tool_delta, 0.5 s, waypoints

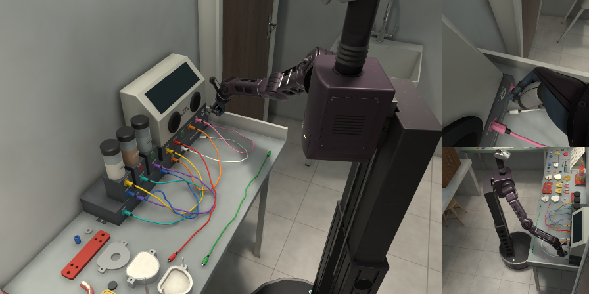R -57 903 1392, -72 67 -16, 37 57 73, 0, tips 8 40 102, 16 38 104, 6 36 60, -9 34 54, -18 33 49. Base. Camera 1012, 0 62 79, 100 0 0

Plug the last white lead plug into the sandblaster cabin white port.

R473500478483492482511t503482502i499519503m500500502r500500501l500500501 B500500500
